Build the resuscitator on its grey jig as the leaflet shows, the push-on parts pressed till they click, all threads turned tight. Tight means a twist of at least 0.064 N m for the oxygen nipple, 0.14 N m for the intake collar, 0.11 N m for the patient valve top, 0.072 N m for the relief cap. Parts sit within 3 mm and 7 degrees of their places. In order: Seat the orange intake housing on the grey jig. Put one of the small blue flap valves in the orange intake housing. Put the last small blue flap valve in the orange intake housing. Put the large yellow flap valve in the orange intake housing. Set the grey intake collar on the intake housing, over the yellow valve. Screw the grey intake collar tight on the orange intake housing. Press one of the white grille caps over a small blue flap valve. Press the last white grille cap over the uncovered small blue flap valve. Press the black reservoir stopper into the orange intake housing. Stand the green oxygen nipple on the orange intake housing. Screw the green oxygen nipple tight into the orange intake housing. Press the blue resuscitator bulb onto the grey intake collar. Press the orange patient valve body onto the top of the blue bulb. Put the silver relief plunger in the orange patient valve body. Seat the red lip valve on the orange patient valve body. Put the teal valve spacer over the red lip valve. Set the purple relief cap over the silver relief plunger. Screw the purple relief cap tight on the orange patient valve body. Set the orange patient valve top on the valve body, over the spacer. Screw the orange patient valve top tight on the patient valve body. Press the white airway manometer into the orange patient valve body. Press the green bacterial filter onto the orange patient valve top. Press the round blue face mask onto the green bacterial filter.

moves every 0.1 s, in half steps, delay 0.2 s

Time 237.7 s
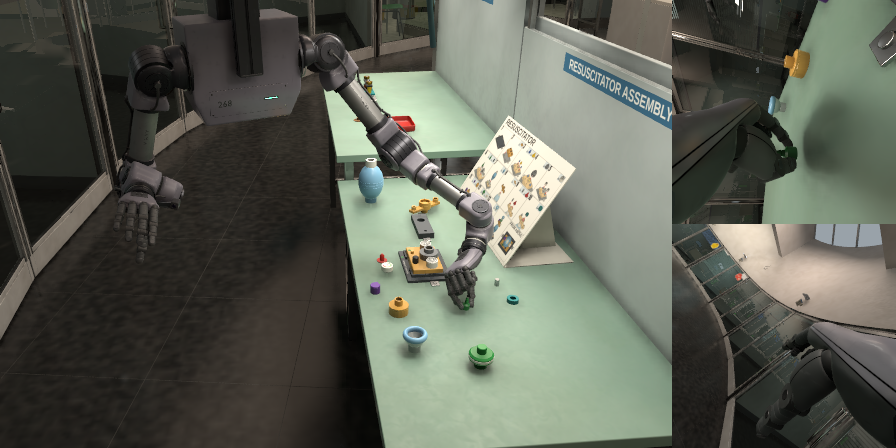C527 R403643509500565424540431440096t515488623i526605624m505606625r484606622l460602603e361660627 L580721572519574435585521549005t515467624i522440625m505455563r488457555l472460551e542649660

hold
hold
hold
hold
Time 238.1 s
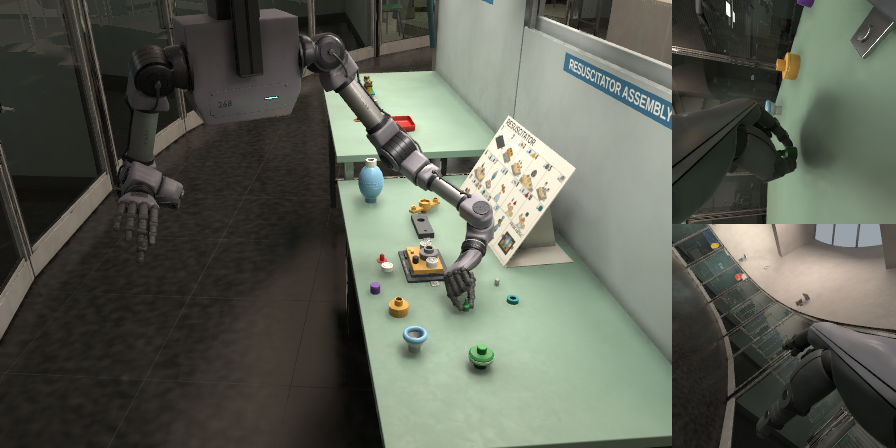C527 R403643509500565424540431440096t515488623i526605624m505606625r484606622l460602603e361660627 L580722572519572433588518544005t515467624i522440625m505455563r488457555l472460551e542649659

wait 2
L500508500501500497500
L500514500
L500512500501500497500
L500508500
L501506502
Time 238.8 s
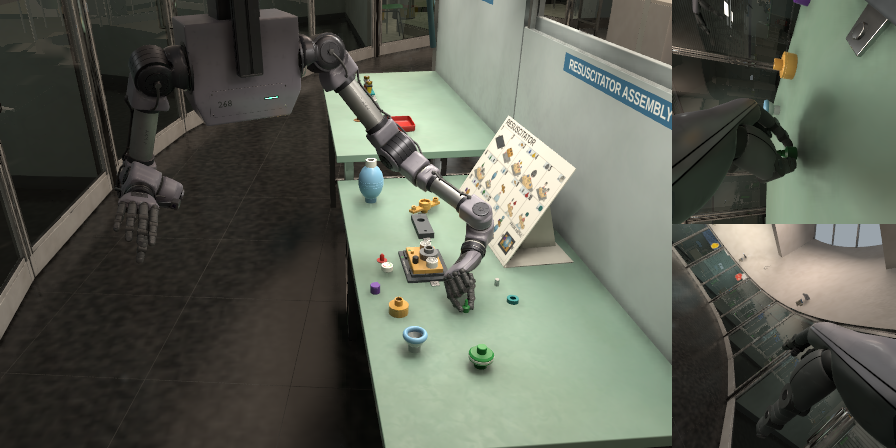C527 R403643509500566424540431440096t515488623i526605624m505606625r484606622l460602603e361660627 L580723572520572433588517544005t515467624i522440625m505455563r488457555l472460551e541649658

hold
L500502500
hold
hold
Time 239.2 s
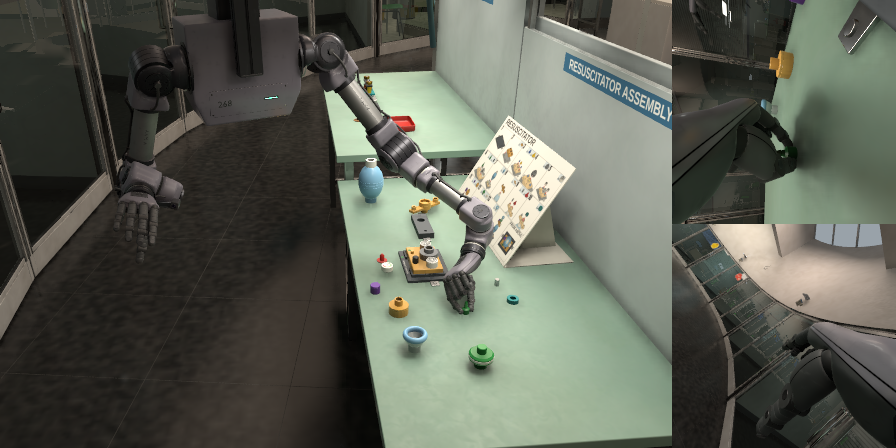C527 R403643509500566424540431440096t515488623i526605624m505606625r484606622l460602603e361660627 L580725572521572433588516544005t515467624i522440625m505455563r488457555l472460551e541649657

Lt501492498i499507498
Lt501497499i500503499
Lt500501500i500499500
hold
Li500499500
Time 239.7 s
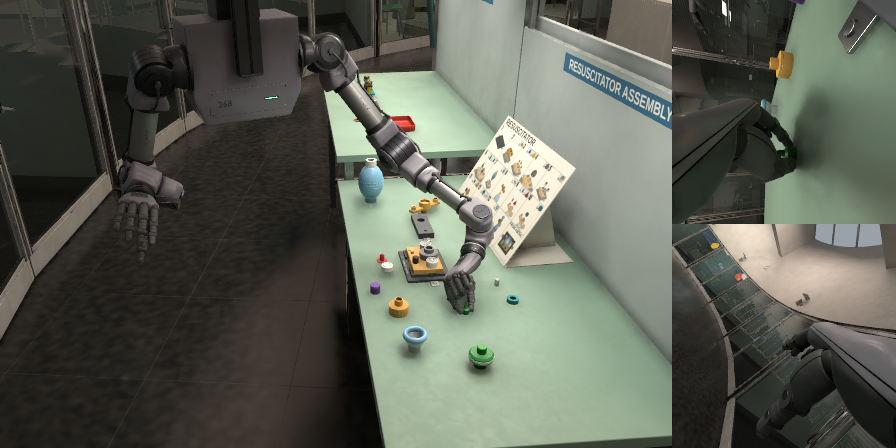C527 R403643509500566424540431440096t515488623i526605624m505606625r484606622l460602603e361660627 L580725572521572433588516544005t515468624i522440625m505455563r488457555l472460551e541649657

Lt501501500i500499500
Lt501503500i500497500
Lt501508500i501493500m500501503r500501503l500501502
Lt501512500i501490500m500501506r500501505l500502505
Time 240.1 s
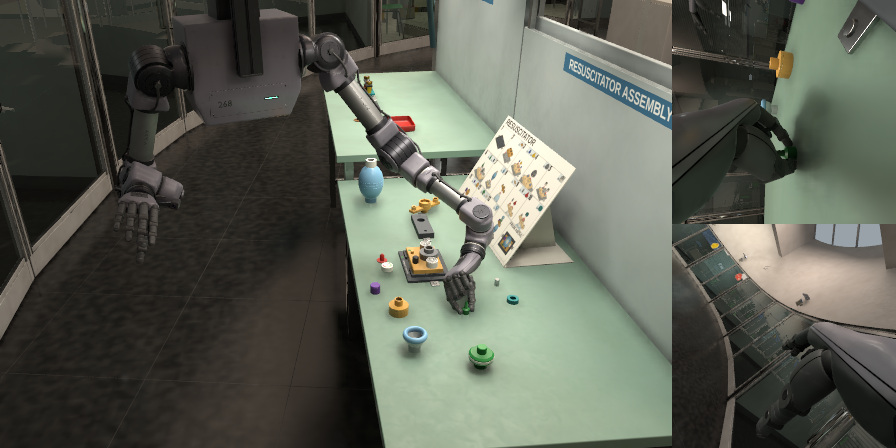C527 R403643509500566424540431440096t515488623i526605624m505606625r484606622l460602603e361660627 L580725572521572433588516544007t515469624i522438626m505455563r488457555l472460551e541649657

Lt501513500i501493500r500501505l501502506
Lt501511500i500497500m500500506r500501505l500501505
Lm500500506r500501505l500500504
Lt502506501r500501504
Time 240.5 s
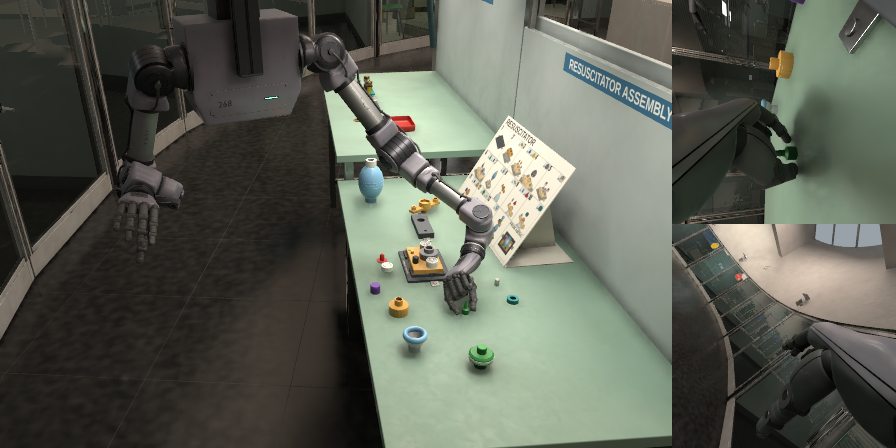C527 R403643509500565424540431440096t515488623i526605624m505606625r484606622l460602603e361660627 L580725571521572433588516544019t514477624i523429625m505456568r488458560l473462555e541649657

L499498503t503504501m500500503r500501503
L499494506t503503501
L499486510501496502500t502501501r500501501
L498478508503490501500t501499500
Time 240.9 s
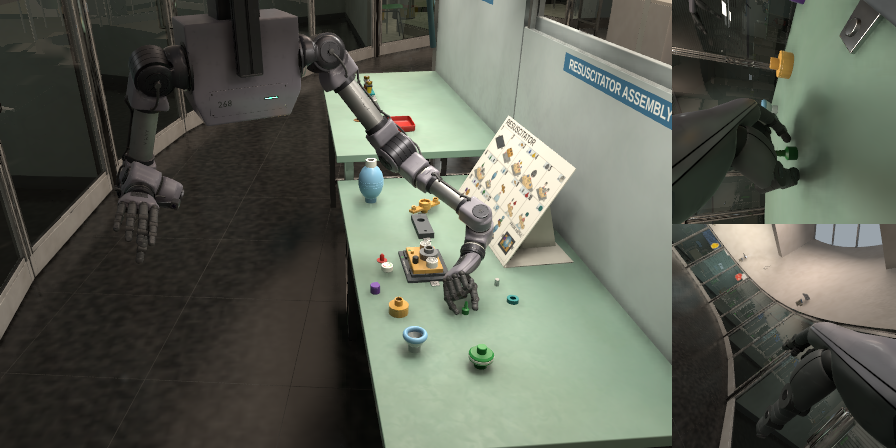C527 R403643509500565424540431440096t515488623i526605624m505606625r484606622l460602603e361660627 L580724571521572433588516544025t514482624i523429625m505456573r489459565l473462559e541649657

L496484505504482502500t499496500
L494492499505474504500t499495500
L496496498507470503500
L496498498507468503500
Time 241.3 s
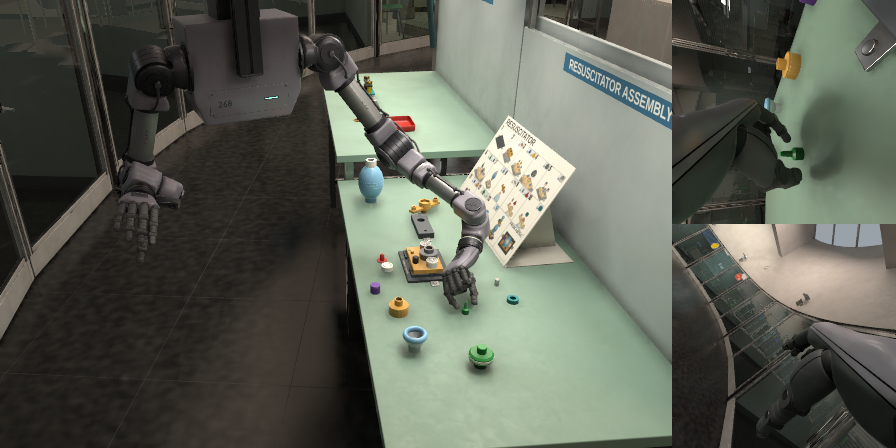C527 R403643509500566424540431440096t515488623i526605624m505606625r484606622l460602603e361660627 L579721573525573437585515551025t516482625i523429625m505456574r489460566l473462559e540650665

L496498498507466503500
L498496497505464504500
L498496497505464504500
L498496497506464506500
